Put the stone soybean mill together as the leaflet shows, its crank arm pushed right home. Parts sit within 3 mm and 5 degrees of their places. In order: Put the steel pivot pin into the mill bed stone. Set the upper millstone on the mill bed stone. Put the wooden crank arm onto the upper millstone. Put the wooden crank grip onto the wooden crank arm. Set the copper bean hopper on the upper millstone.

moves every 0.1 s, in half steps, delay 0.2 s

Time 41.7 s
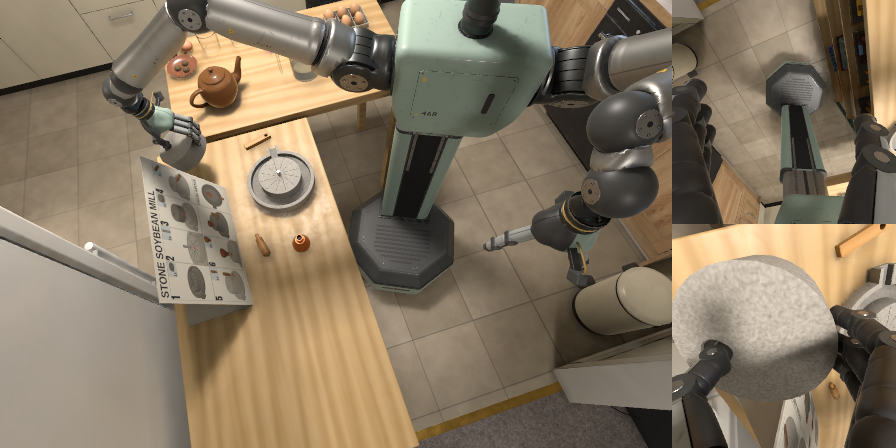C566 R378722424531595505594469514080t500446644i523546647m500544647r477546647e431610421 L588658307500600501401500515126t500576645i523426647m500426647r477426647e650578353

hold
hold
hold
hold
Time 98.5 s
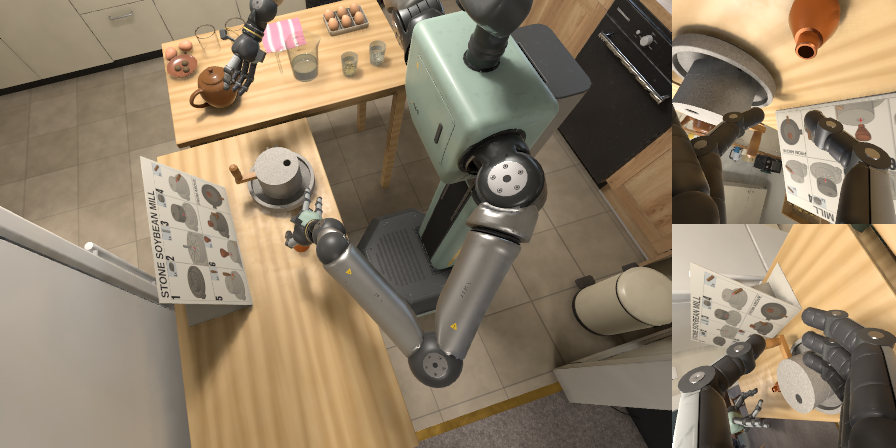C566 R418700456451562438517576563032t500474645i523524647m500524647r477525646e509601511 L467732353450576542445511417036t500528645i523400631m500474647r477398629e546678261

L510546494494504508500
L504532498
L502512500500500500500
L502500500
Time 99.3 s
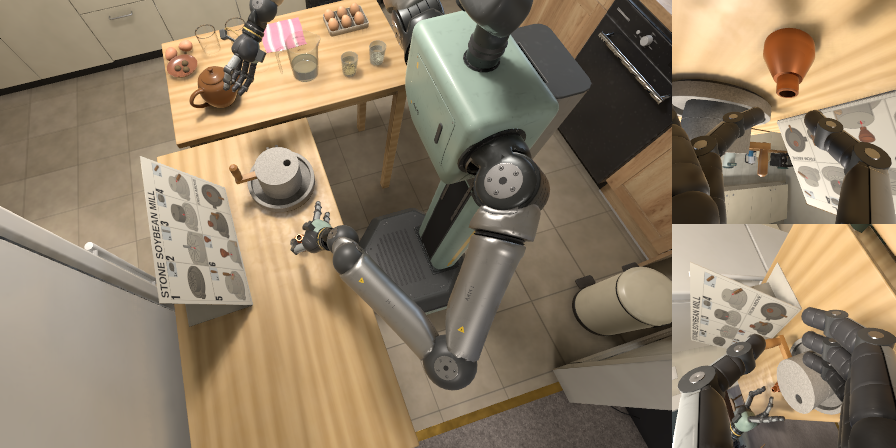C566 R418700456451562438517576563032t500474645i523524647m500524647r477525646e508601511 L469741352446574540441500419036t500528645i523400631m500474647r477398629e551683260

L498528500
L500528498
L502524498
L502518500
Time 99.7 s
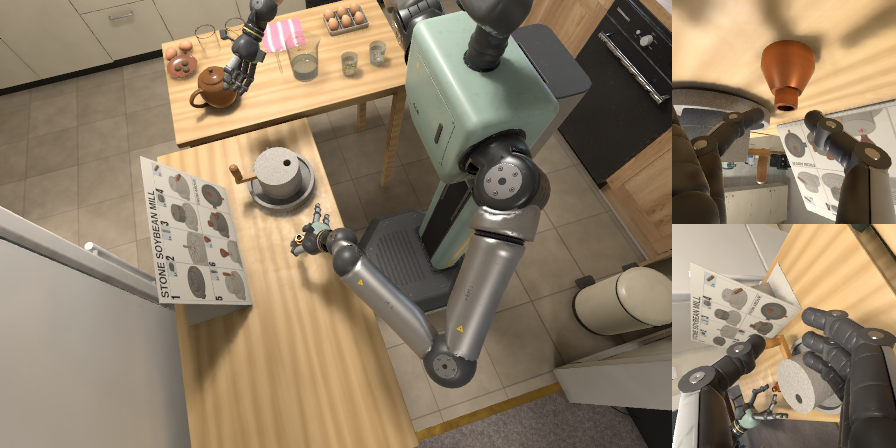C566 R418700456451562438517576563032t500474645i523524647m500524647r477525646e509601511 L468747352446574540441500419036t500528645i523400631m500474647r477398629e552686262

L502510500
hold
hold
Lt500499500i500498498m500501500
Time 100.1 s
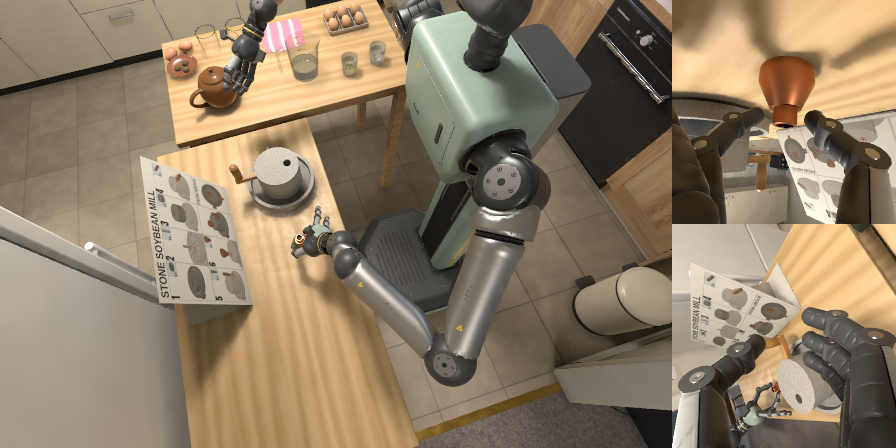C566 R418700456451562438517576563032t500474645i523524647m500524647r477525646e509601511 L468750352446574540441500419035t500528645i523400632m500475647r477398629e552687262

Lt500496500m500504500
Lt500495500m500505500
Lt500495500i500497497m500505500
Lt500495500m500505500
Lt500495500m500505500
Lt500495500m500505500
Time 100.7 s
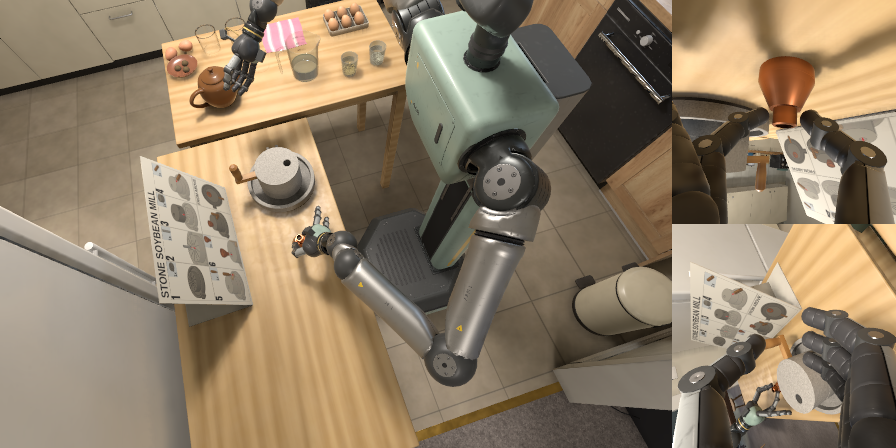C566 R418700456451562438517576563032t500474645i523524647m500524647r477525646e509601511 L468750352446574540441500419025t500523645i523401632m500480647r477398629e552687262

Lt500495500m500505500
Lt500499500m500501500
Lt500496498i500497497m500507497r500501501
Lt500492497i500501500m500513495r500505504
L502500500t500489496i500504503m500517493r500506505
Li500505504m500516494r500506505
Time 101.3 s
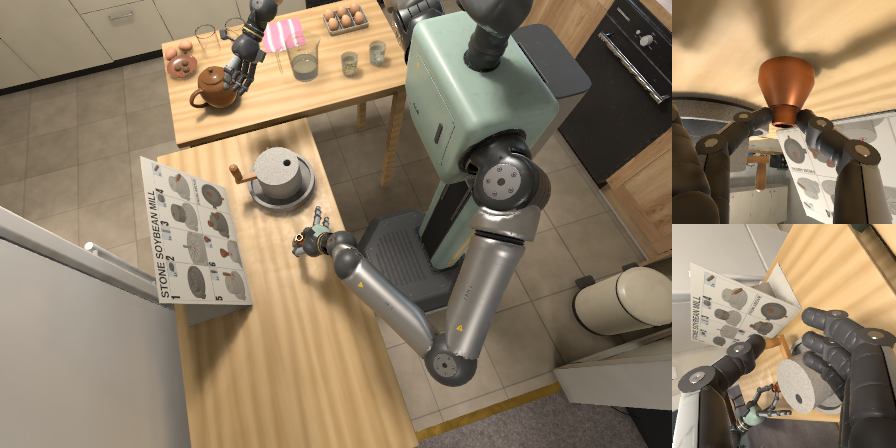C566 R418700456451562438517576563032t500474645i523524647m500524647r477525646e508601511 L468750352446574540441500419018t500519645i523402633m500484647r477398630e552687262

Lt500489496i500504503r500506505
Lr500507505
Li500502501r500507504
Lr500507504
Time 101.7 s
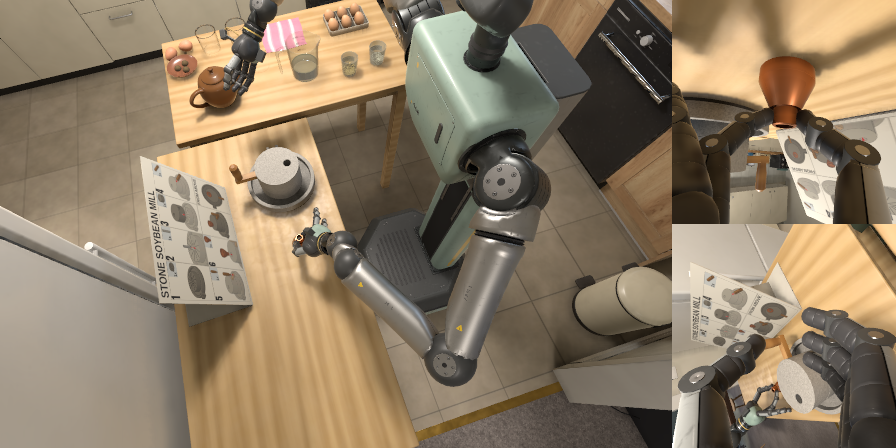C566 R418700456451562438517576563032t500474645i523524647m500524647r477525646e508601511 L468750352446574540441500419017t500519645i523409639m500484646r477406636e552687262

Lr500507504
Rt500496502i500507502m500504501r500507502 Li500498499r500507504
Rt500482505i500524504m500518504r500525505 Lr500507504
Rt500467504i500552498m500535503r500549499 Lr500507503
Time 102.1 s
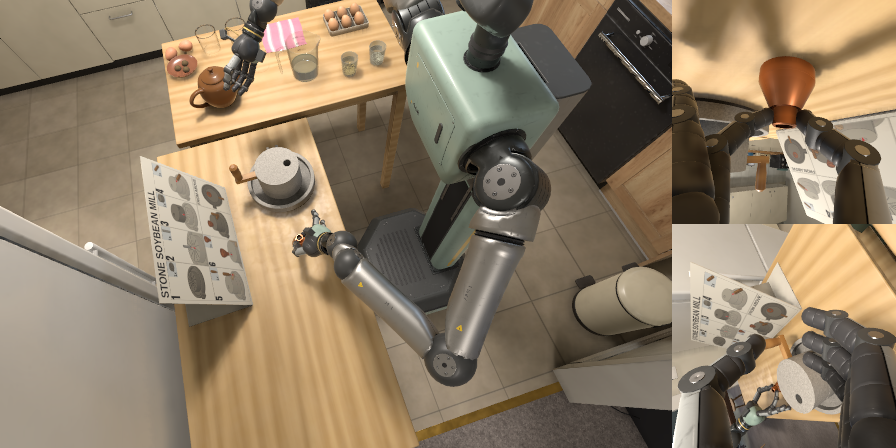C566 R418700456451562438517576563033t500474645i523525647m500524647r477525646e508601511 L468750352446574540441500419017t500519645i523415642m500484646r477414641e552687262

Rt500457499i500561487m500542499r500566482
Ri500547483m500533496r500551480
Rm500518496
Rt500489497i500513491r500512491
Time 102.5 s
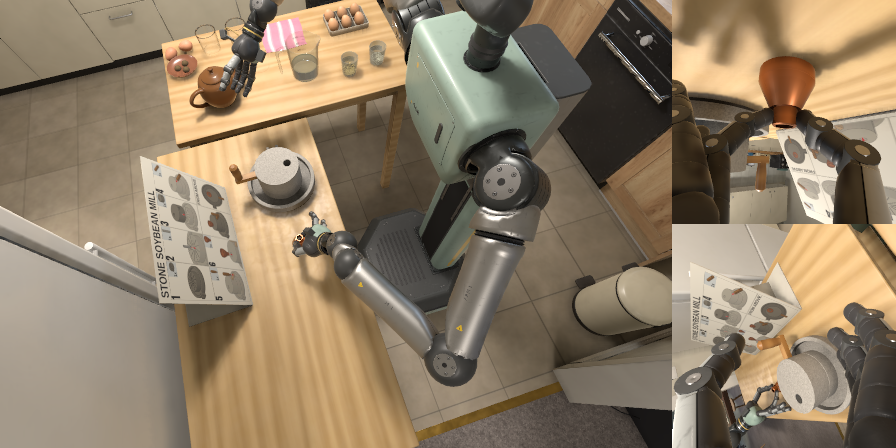C566 R418700456451562438517576563105t500440649i523580644m500562650r477582643e508601511 L468750352446574540441501419017t500519645i523412641m500484646r477422645e552687262

Rt500494498i500508494r500505496
Rt500497499i500507495
R506498494496502498500t500503499m500496500 L502490498
R511498487490502494500t500507499m500493500 L502474498
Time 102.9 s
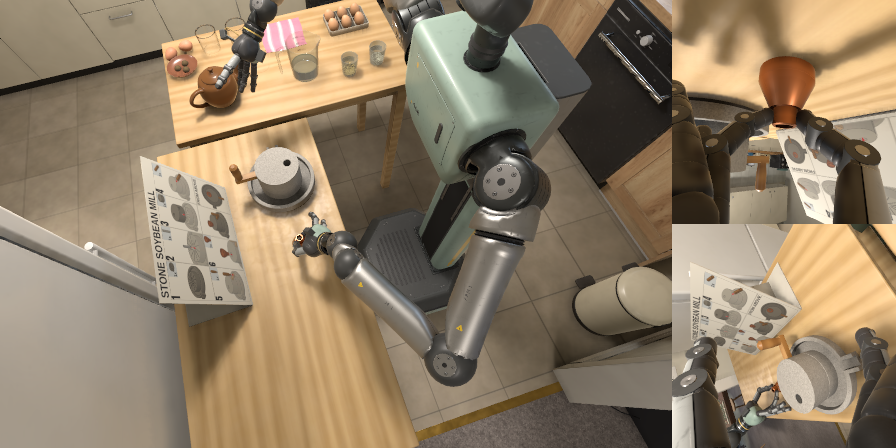C566 R418700456451562438517576563126t500425646i523599632m500573647r477602630e508601511 L468750352446574540441501419017t500519645i523412641m500484646r477423645e552687262

R519496481483504489500t500510499m500490500 L502454500
R527496475477506483500t500510499m500490499 L502436502e482468491
R529496469475508481500t500509500m500490500 L502418502e474458491
R531496467473508481500t500507500m500490500 L500402504504500498500e470454491
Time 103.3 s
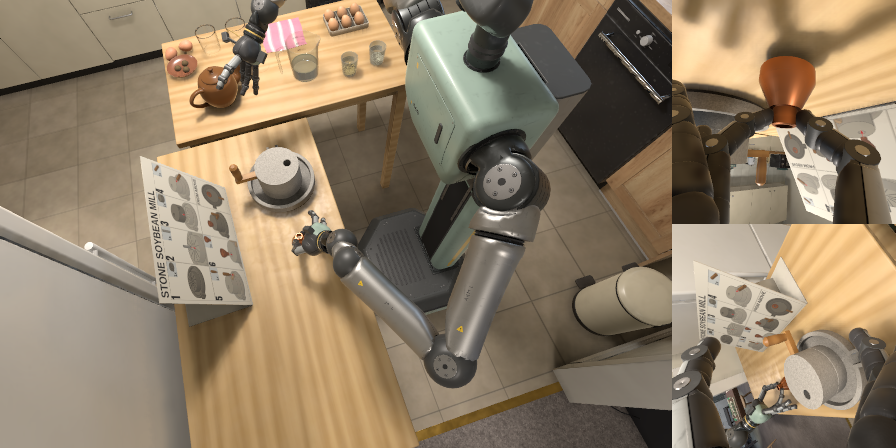C566 R422700451454558433525581553109t500435645i523603629m500562647r477602629e510604513 L468741352446574540441500419017t500518645i523412640m500484646r477423645e550683261

R531498467471508481500t500506500m500489500 L497404514514498493500e468460497
R529498467471508481500t500506500m500489500 L493420524524494489500e472470501
R530496465471506479500t500507500m500491500 L491440532529492487500e478486507
R531496467471506479500t500508500m500496500 L490458537531492485500
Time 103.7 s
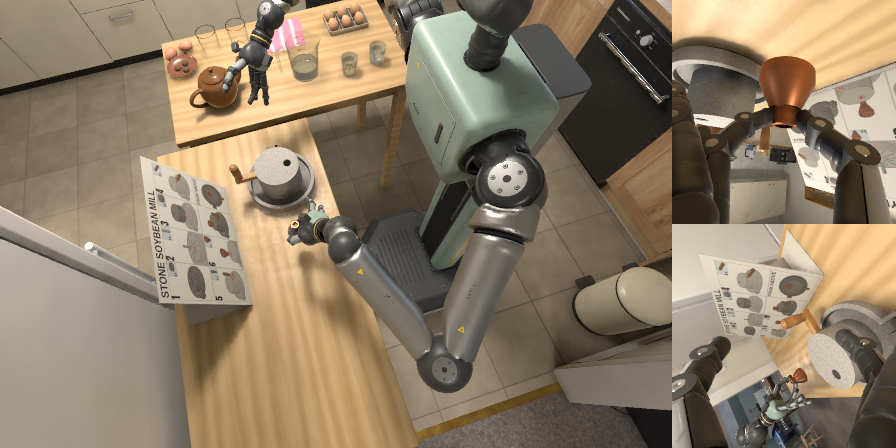C566 R427700445457551426539585535091t500442645i523603629m500551647r477602629e512610518 L467723355448573544442508419017t500518645i523412640m500484646r477423645e545674259

R529496469473508481500t500508500m500497500 L490468537533492484500
R529496469473508481500t500501500 L492472534533492484500
R529496471473506479500t500503500i500499501m500487499r500499501 L492472534533494484500
R529496473471506479500t500499500i500500499m500499500r500500499 L492474534533494484500
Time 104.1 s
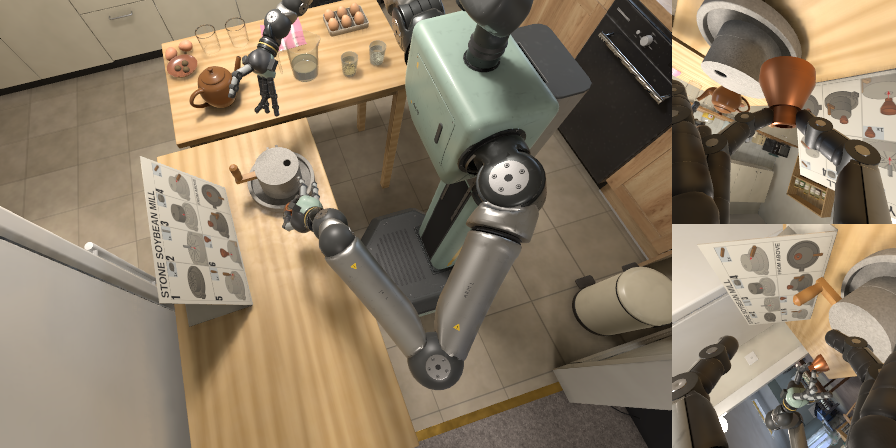C566 R434699437460539417555582512077t500450646i523603629m500545647r477602629e514617522 L464714364453566559451537421017t500518645i523412640m500484646r477423645e542675261

R527498475471506479500t500503499 L490476535533492484500
R525496475473504479500t500503499r500501499 L490476535531492485500
R525496477473504477500t500504500i500502498 L492478534533494482500
R525496479473504477500t500503500i500502498r500503498 L491480532533494482500
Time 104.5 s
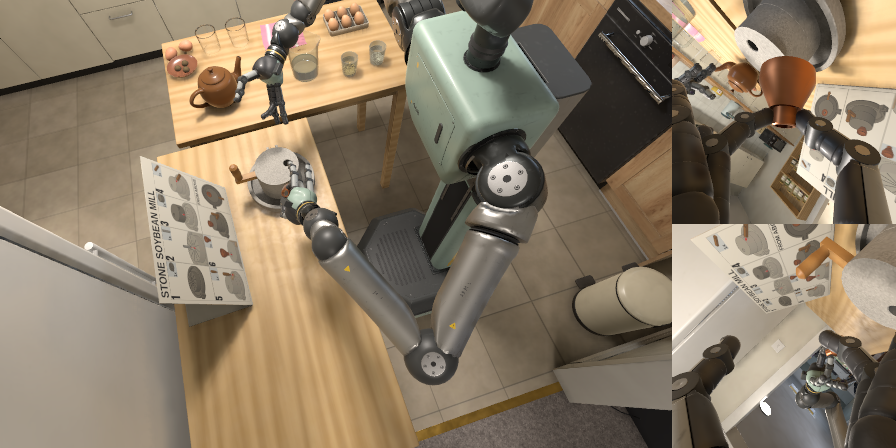C566 R438698432461529413567574495074t500451645i523600632m500542647r477600632e516625526 L462709371457556570460558429017t500518645i523412640m500484646r477423645e541680264

R523496481473504479500r500503497 L491482530533494484500
R523494483473504479500r500502498 L489482531533492484500
R523496483473504477500i500502498r500501499 L489484531533494482500
R521496485475502477500 L489486529531494485500
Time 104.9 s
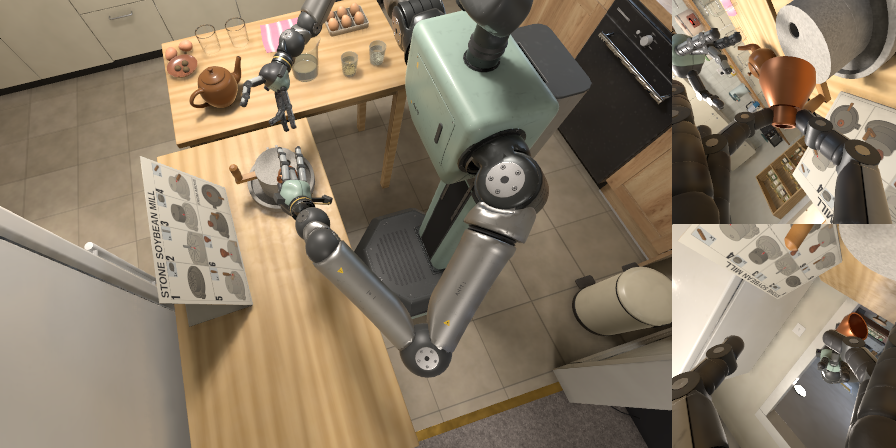C566 R443697428462517409578559478072t500454645i523598633m500543647r477602630e517633528 L459704379460543581473579445017t500518645i523412640m500484646r477423645e540686267

R520494489475502477500 L491488530531494485500
R520496493475504477500i500503498 L489490529533494482500
R520494495475504477500 L489490529533494482500
R520494497473502475500i500504497 L489492527533494484500
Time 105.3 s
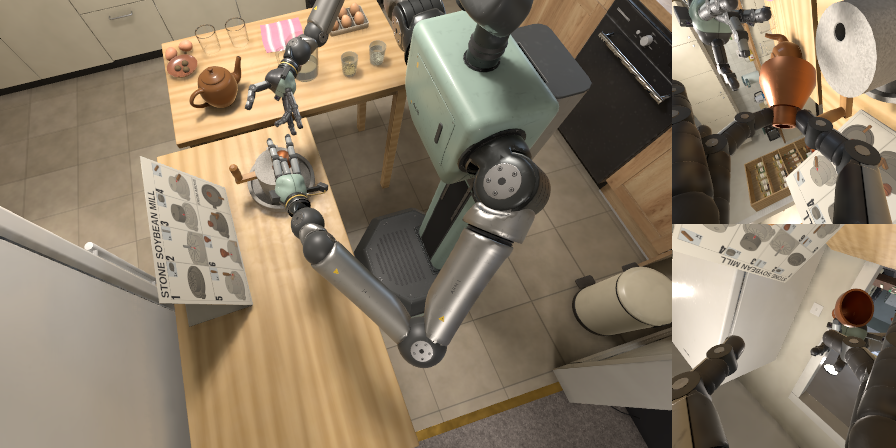C566 R447696425461505408587535466072t500454645i523597634m500543647r477603629e517639529 L456701387461526588488594468017t500518645i523412640m500484646r477423645e540694273

R520494499473502475500i500504496 L489494527533494484500
R518496503475504475500 L489494527533496484500
R516494505477504477500i500503497 L489496525533496484500
R516492509477504475500 L489498525533494482500
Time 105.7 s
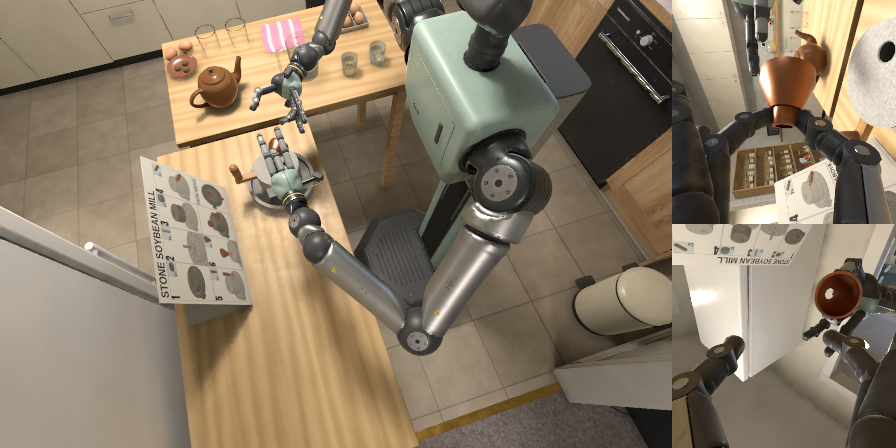C566 R450695425460495409590513459072t500454645i523600632m500543647r477603629e518643529 L453700392459510591500599489016t500518645i523412640m500484646r477423645e541702280

R517492511477502475500 L489498525531494483500
R517494513477502475500 L489498525533496484500
R515494515477504475500 L489500525533496484500e508536544
R515494513477504475500 L491500522531496485500
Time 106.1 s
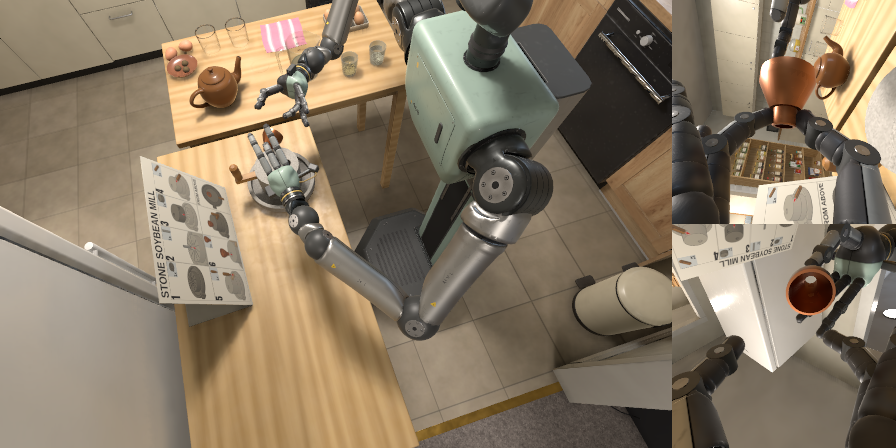C566 R453694428456488411589488457072t500454645i523599632m500543647r477603629e519644529 L450699398457493590513598514016t500518645i523412640m500484646r477423645e543711289

R508496500477504477500i500504496 L493498518527496487500
R501496482479502479500 L495500512520496491500
R493500468485502485500 L498498506510498496500
R488502462494502492500
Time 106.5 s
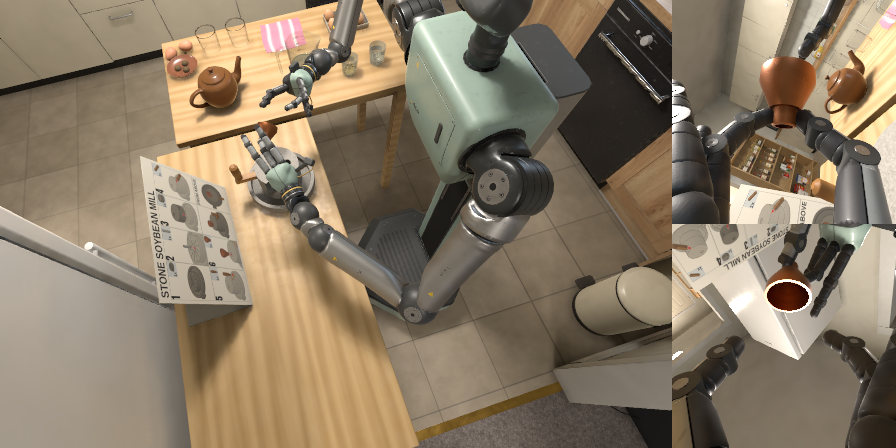C566 R455693429450482415584464459072t500454645i523600632m500543647r477603629e519648530 L447699403453479586523591535016t500518645i523412640m500484646r477423645e545718297

R491500472 L502498498
R499500488
hold
hold
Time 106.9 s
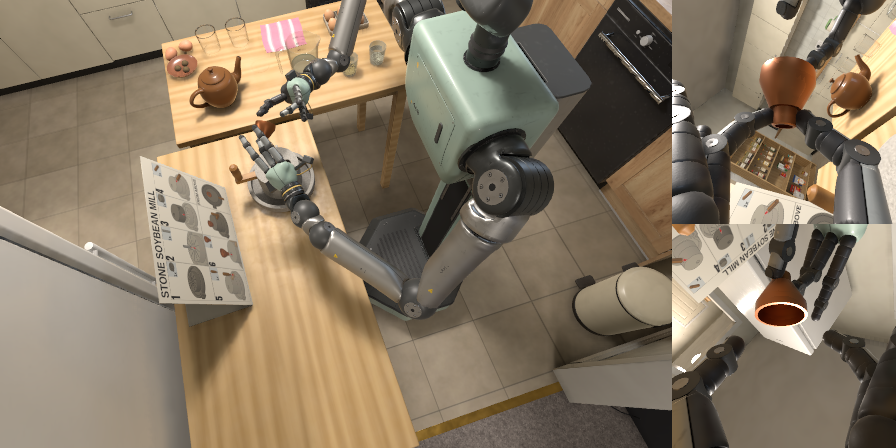C566 R452694423448481417581457460072t500454645i523600632m500543647r477603629e520655530 L447699403452477585524590537016t500518645i523412640m500484646r477423645e545718298

hold
L502498498502500500500
R500498496
R495502484496496500500
R491506474492496500500
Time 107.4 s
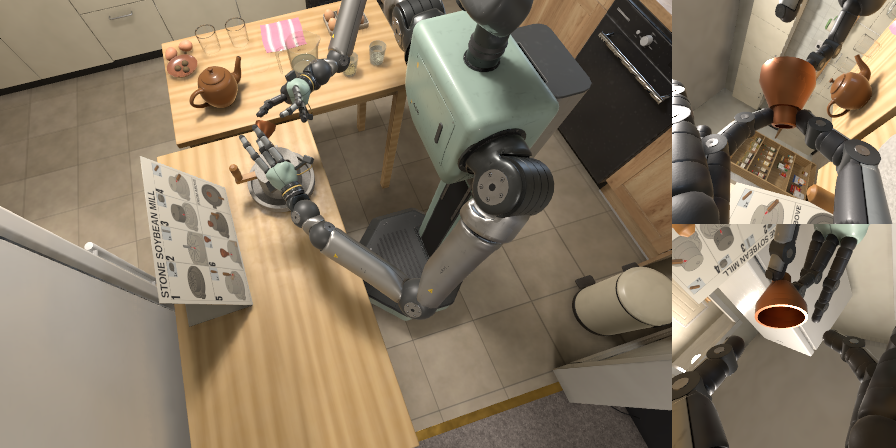C566 R452694423449481416581458460072t500454645i523600632m500543647r477603629e520655530 L447699403452477585524589538016t500518645i523412640m500484646r477423645e545718298

R489506470494498500500
R491504470498498500500
R493502476
R495500482
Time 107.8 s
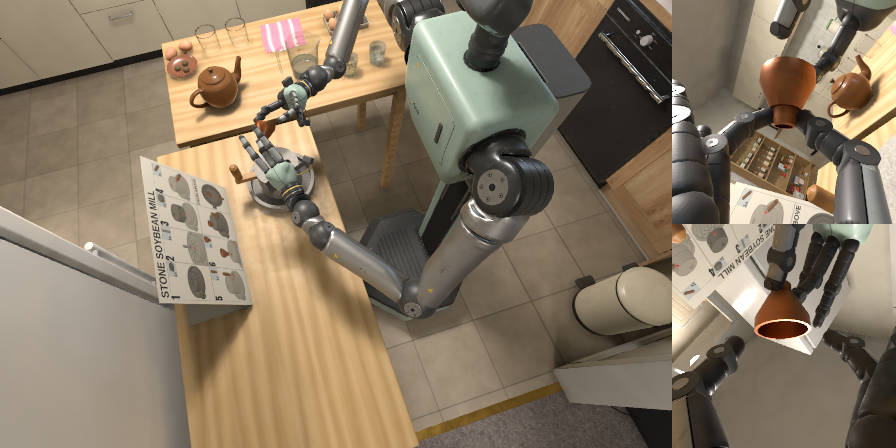C566 R450695418450477416582456463072t500454645i523600632m500543647r477603629e521666528 L447699403452477585524589538016t500518645i523412640m500484646r477423645e545718298

R500498490
hold
hold
hold
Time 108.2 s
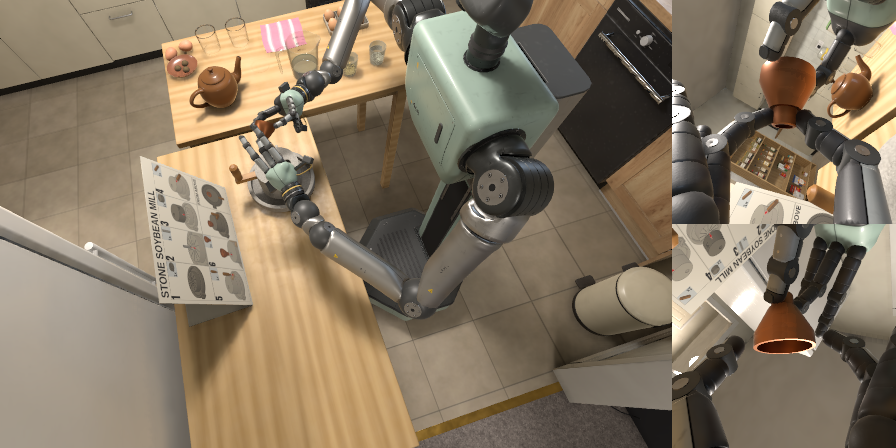C566 R449695415451477416582456464072t500454645i523600632m500543647r477603629e521668527 L447699403452477585524589538016t500518645i523412640m500484646r477423645e545718298

hold
hold
R504498498
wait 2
Ri500503497m500499500
Rt500504500m500496500
Rt500505500m500495500
Rm500495500
Rt500505500m500495500
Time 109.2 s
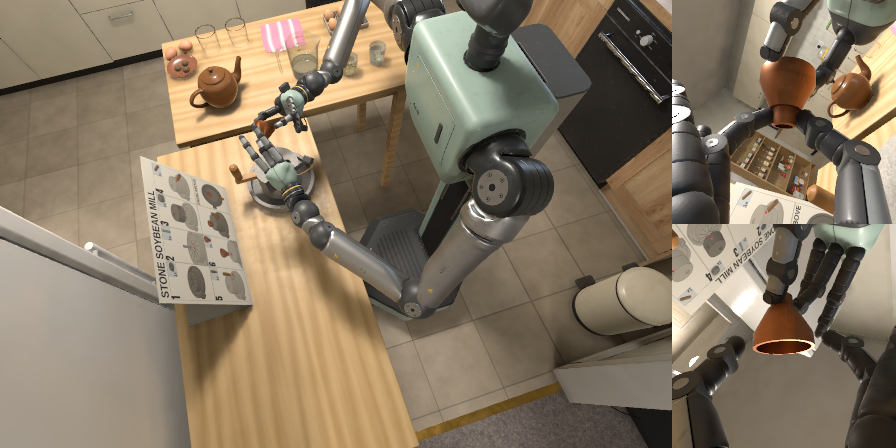C566 R449696415451477416582456464067t500456645i523599632m500541647r477603629e521668527 L447699403452477585524589538016t500518645i523412640m500484646r477423645e545718298

Rt500505500m500495500
Rt500505500m500495500
Rt500505500m500495500
Rt500505500m500495500
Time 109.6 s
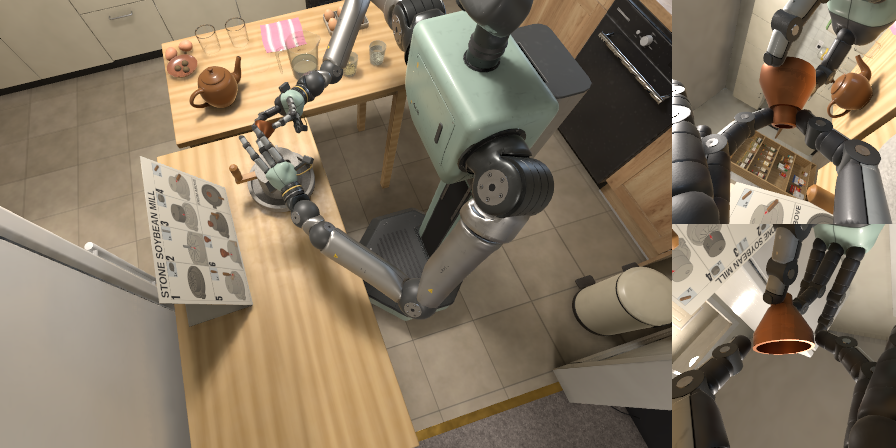C566 R449695415451477416582456464056t500461645i523599632m500535647r477603629e521668527 L447699403452477585524589538016t500518645i523412640m500484646r477423645e545718298

Rt500505500m500495500
Rt500501500m500498500
Rt500505499i500502498m500492498r500498502
Rt500509498i500499501m500485496r500494505
Rt500511497i500496503m500482495
Rt500511498i500495504r500494505
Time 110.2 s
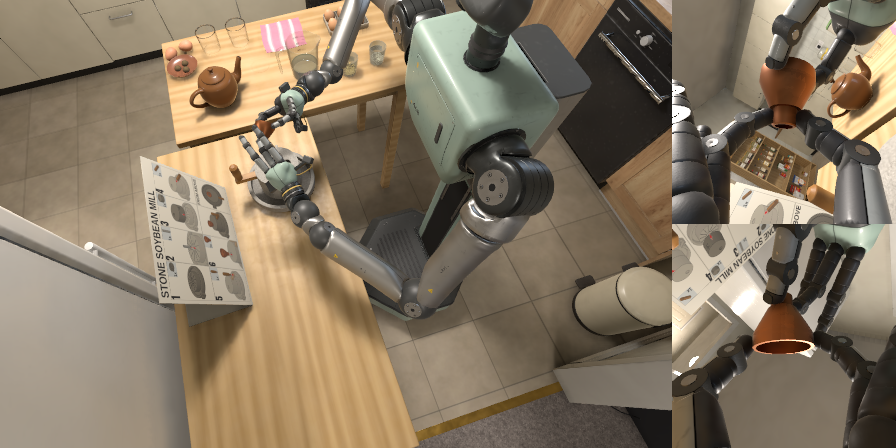C566 R449696415451477416582456464049t500465645i523598634m500531647r477601631e521668527 L447699403452477585524589538016t500518645i523412640m500484646r477423645e545718298

R504498500t500512498i500494504m500482496r500494505
Ri500494504r500494505
Ri500495503r500493505
Rt500511498i500494504
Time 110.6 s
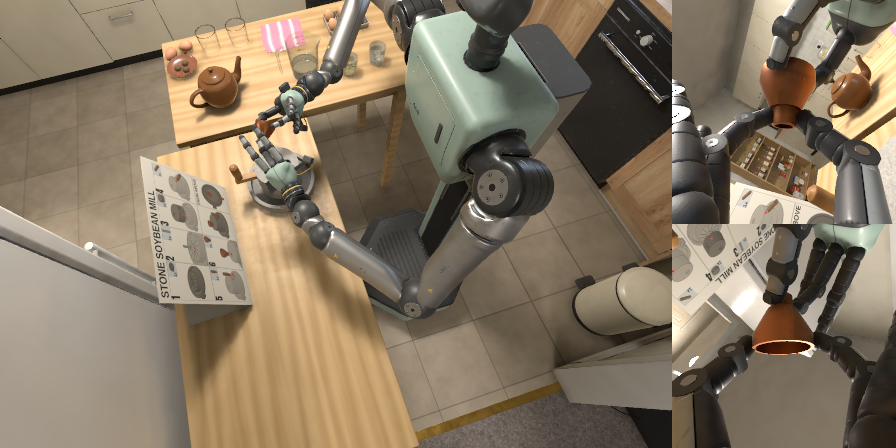C566 R449695415451477416582456464048t500465645i523591638m500531646r477594637e521668527 L447699404452477585524589538016t500518645i523412640m500484646r477423645e545718298

Ri500494504 Lt500491497m500515494
Ri500495503r500498501 Lt500496499m500507498
Ri500498501r500498501 Lt500501500m500499500
Rr500497501
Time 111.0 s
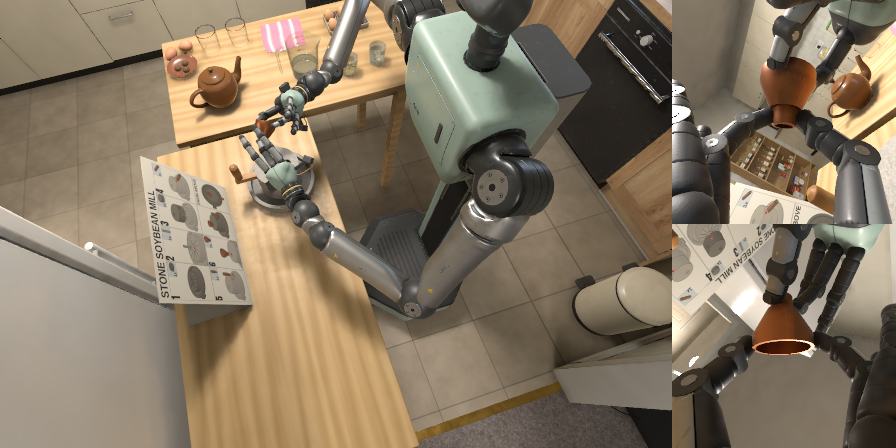C566 R449695415451477416582456464048t500465645i523585642m500531647r477588640e521668527 L447699404452477585524589538017t500519645i523412640m500484646r477423645e545718298

Ri500499500r500497502 Lt500501500
Rr500496502 Lt500501500m500500499
Ri500498501r500496502 Lt500502500i500498499m500498500r500497499
Ri500497501r500498501 Lt500506500i500496497m500493500r500493497
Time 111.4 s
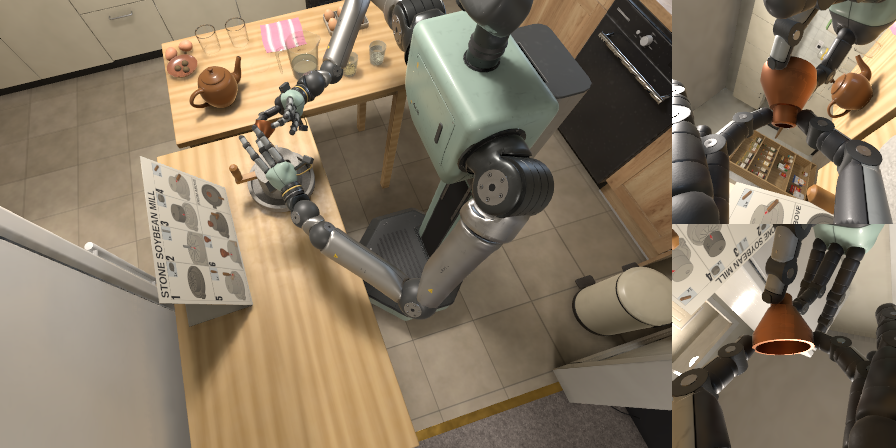C566 R449696415451477416582456464048t500465645i523583643m500531647r477585642e521668527 L447699403452477585524589538020t500521645i523412640m500483647r477423645e545718298

Rr500498501 Lt500509500i500493495m500491500r500485492
Lt500507500i500492494r500484490
Ri500497501r500498501 Lt500503500i500492494r500485490
Lr500490493
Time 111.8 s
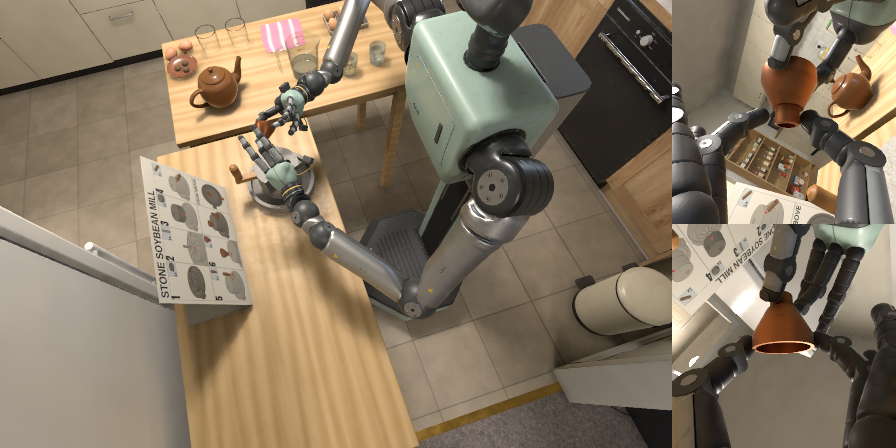C566 R449696415451477416582456464048t500465645i523580644m500531647r477582644e521668527 L447699403452477585524589538033t500527645i523407637m500476646r477412640e545718298

Li500496496r500493495
R507492512 L501504488i500496496r500496497
R509484530502498500500 L497510472
R509482528512494501500 L496518450
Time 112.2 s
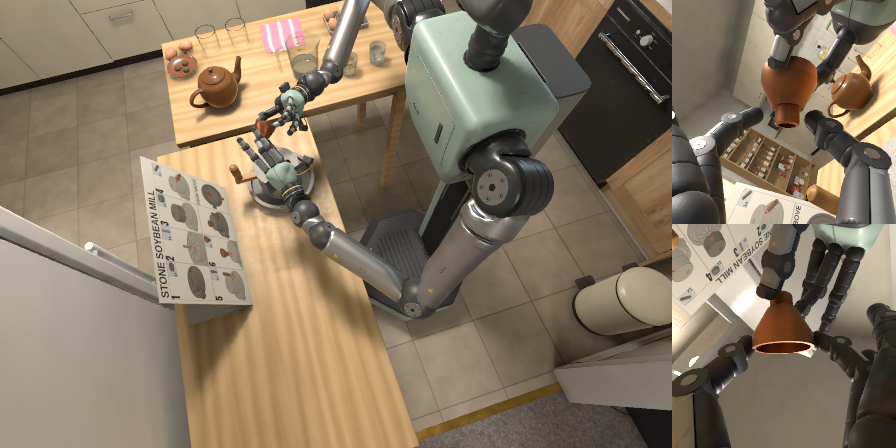C566 R449695416451477416582456464048t500465645i523578645m500531647r477581644e521666528 L447699403452477585524589538037t500528645i523400632m500473646r477398630e546718298

R509484512524490505500 L495524430
R506486498530486507500 L496530418r500499499
R504488492532486507500 L502530416
R504490492534486506500 L505524434
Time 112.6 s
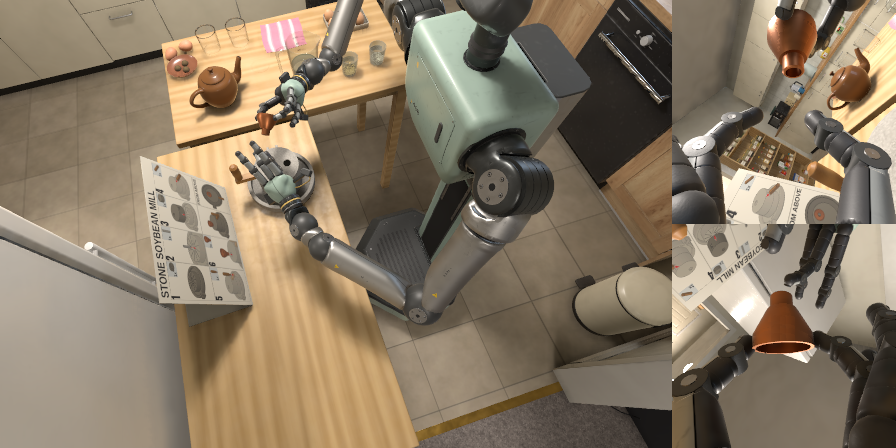C566 R451692420458490410586464463048t500465645i523577645m500531647r477581644e519649530 L445705389452477584524589538037t500528645i523398629m500473646r477398630e549716291

R506492494534484506500 L504514454
R506496494532482507500 L503504476
R506500492532482505500e494450490 L504502492r500498498
R506502492532484505500
